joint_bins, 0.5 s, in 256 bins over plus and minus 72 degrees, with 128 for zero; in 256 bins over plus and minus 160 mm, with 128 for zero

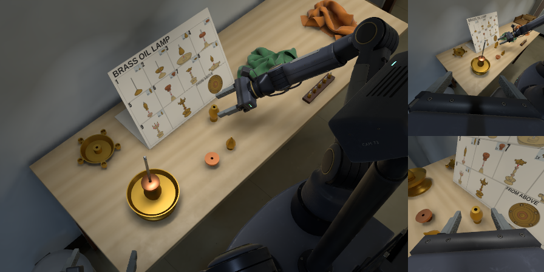R joints 51 45 32 108 51 21 47, 525 -220 80, 54 63 -56, 76 -65 0, 70. L joints 40 -10 -24 108 40 89 59, 286 387 337, 58 -61 -54, -72 -69 0, 110. Torso joints 499. Base. Camera -48 428 1199, 39 -39 -84, -70 -71 0

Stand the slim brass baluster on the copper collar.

127 142 131 123 130 119 120 162 128 128 128 128 128 128 128 255 128 128 128 128
